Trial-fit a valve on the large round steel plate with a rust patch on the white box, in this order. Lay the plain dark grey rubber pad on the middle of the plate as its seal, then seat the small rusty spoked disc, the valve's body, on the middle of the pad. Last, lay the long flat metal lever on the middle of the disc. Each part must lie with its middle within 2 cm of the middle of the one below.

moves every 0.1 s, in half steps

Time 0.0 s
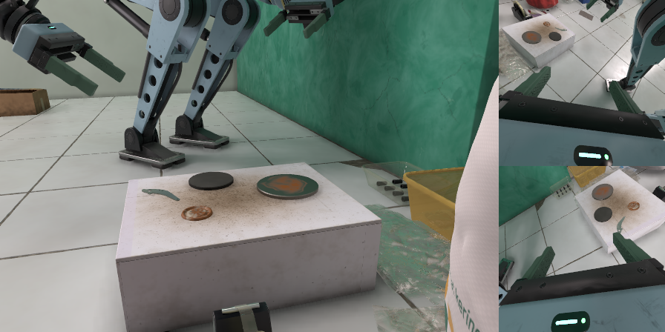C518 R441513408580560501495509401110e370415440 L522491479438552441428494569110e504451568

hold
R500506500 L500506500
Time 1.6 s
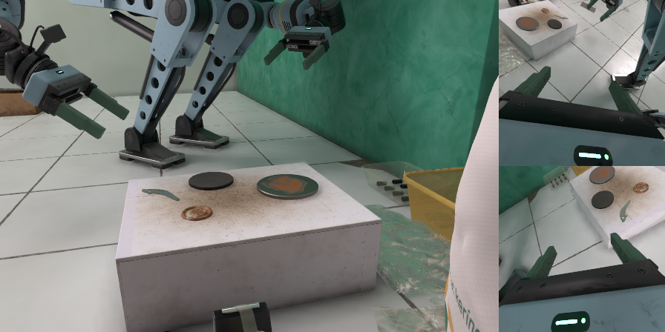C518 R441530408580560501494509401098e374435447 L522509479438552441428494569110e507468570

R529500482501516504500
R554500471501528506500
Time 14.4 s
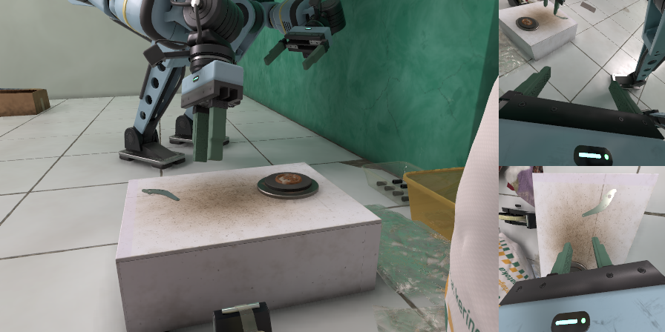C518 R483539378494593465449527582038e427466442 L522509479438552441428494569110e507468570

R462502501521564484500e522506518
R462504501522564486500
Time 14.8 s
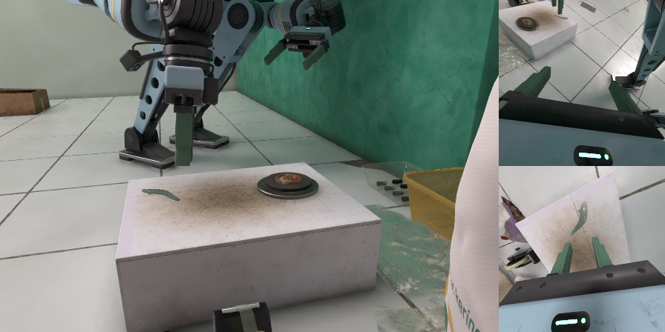C518 R475540378492599485497515599038e432467445 L522509479438552441428494569110e507468570

R460518504519562484500
R462524501520558486500
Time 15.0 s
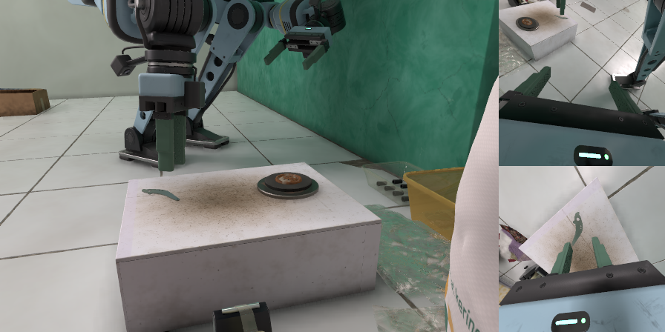C518 R471541379496600494521507597038e433468445 L522509479438552441428494569110e507468570

R469530500512538490500
R477530498505516495500
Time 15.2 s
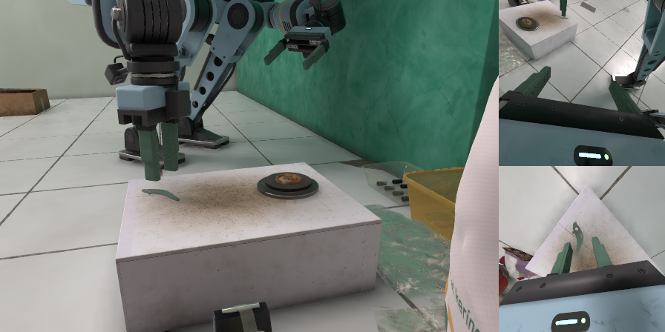C518 R467545379500600500537500593038e434468444 L522509479438552441428494569110e507468570

R486524501
R494516499
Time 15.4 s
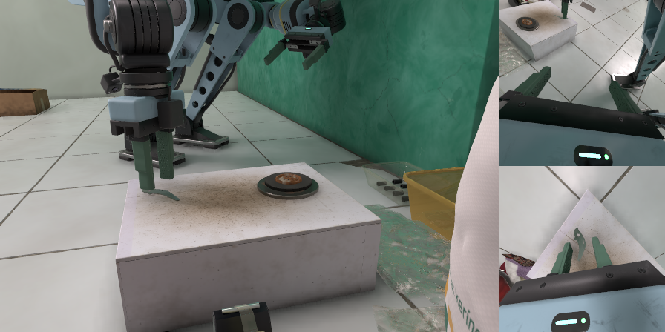C518 R466548379500600501539499592038e433468444 L522509479438552441428493569110e507468570

hold
hold
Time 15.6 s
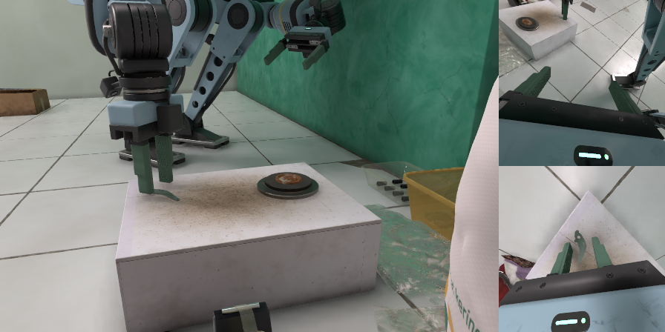C518 R465549379500600501539499592038e433468444 L522509479438552441428493569110e507468570

hold
R502502498
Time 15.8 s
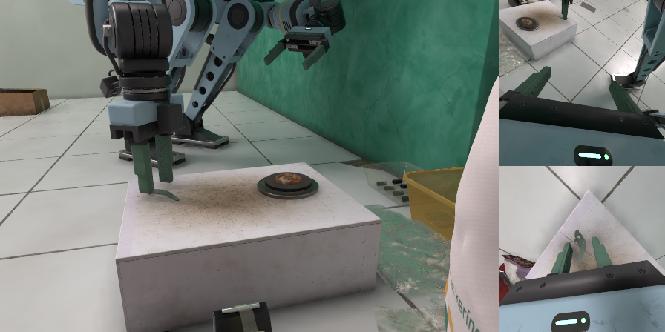C518 R465549379500600500538500592038e433468444 L522509479438552441428493569110e507468570

R501506496
R503506493498500500494
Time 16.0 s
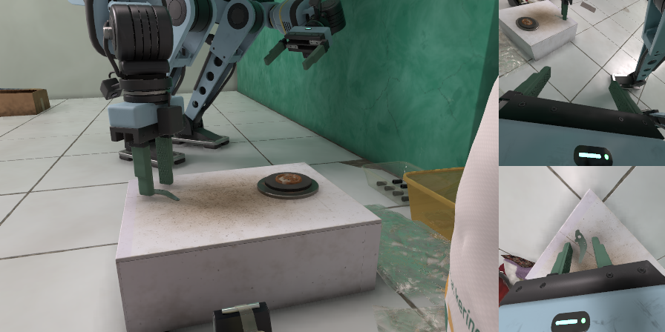C518 R465549378500600500538500592035e434467443 L522509479438552441428493569110e507468570

R501508496
R500508498
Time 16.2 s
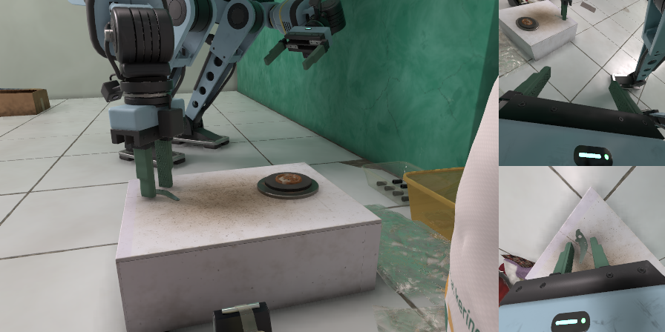C518 R465550378500600500538500592032e434467443 L522509479438552441428494569110e507468570

R500508500
R502508500
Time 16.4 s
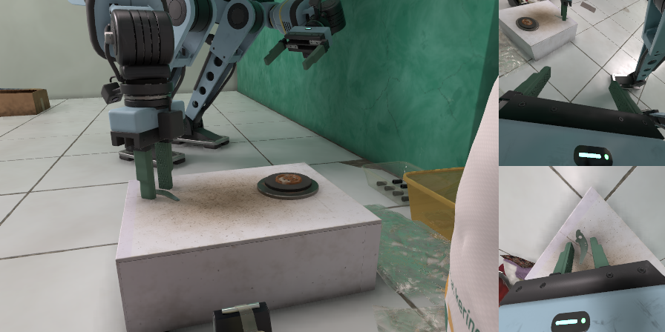C518 R466551378500600500538500592032e434467442 L522509479438552441428494569110e507468570

R500500500
hold
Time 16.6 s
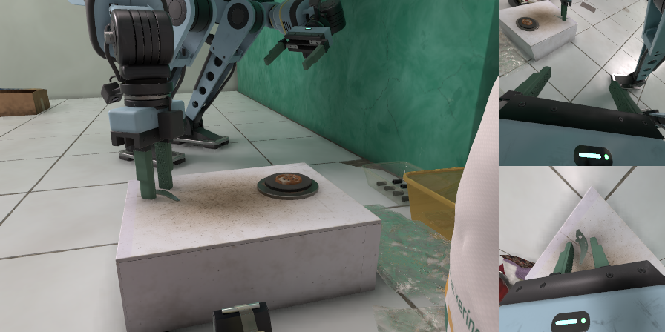C518 R466551378500600500538500592032e434467442 L522509479438552441428493569110e507468570

hold
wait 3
R500500500500500500478
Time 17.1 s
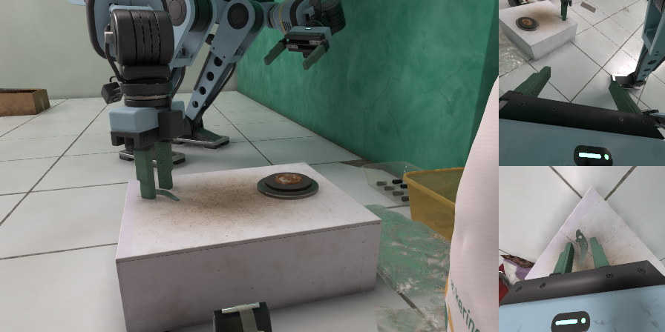C518 R466551378500600500538500592032e434467442 L522509479438552441428494569110e507468570

hold
hold
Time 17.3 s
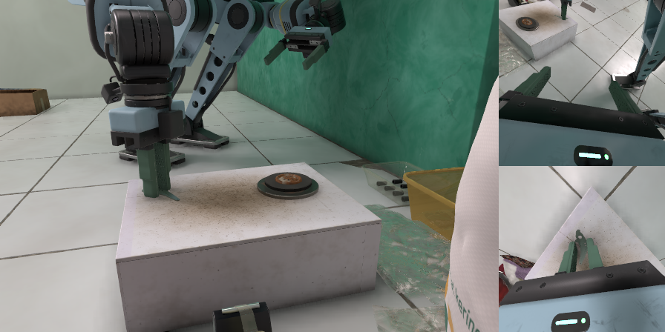C518 R466551378500600500538500592019e434467442 L522509479438552441428494569110e507468570

hold
hold
hold
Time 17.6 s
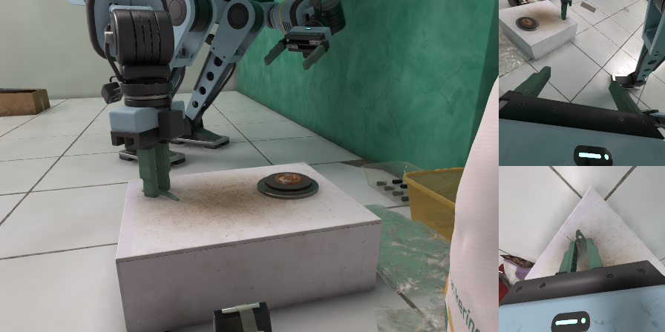C518 R466551378500600500538500592019e434467442 L522509479438552441428494569110e507468570

R506480501
R518458501
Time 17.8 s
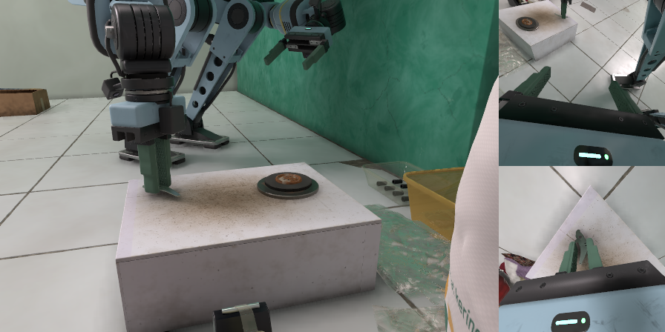C518 R466548378500600500538500592019e434467443 L522509479438552441428493569110e507468570

R545450504500502500500
R573456507500504500500
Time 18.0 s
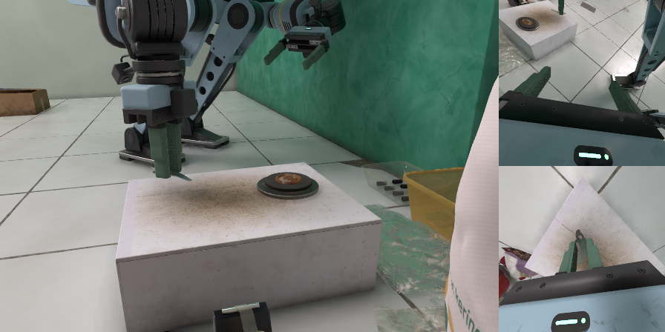C518 R473542378500600499539501592019e435468444 L522509479438552441428494569110e507468570

R595470506500506502500
R603488507502506502500
